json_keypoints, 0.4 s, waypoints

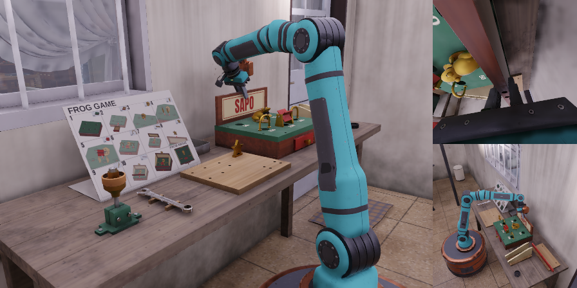R 744 333 975, 45 -31 -84, 58 81 0, 16. Base. Camera -898 235 1224, 95 13 -28, 13 -99 -3
{"arm": {"points": [690.8, 370.8, 1076.0, 733.8, 318.6, 975.4, 754.7, 347.9, 975.5]}, "base": [0.0, 0.0, 0.000]}

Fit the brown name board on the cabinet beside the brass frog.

{"arm": {"points": [691.9, 372.0, 1075.5, 728.5, 310.7, 975.0, 761.2, 356.5, 974.7]}, "base": [-0.1, 0.0, 0.000]}
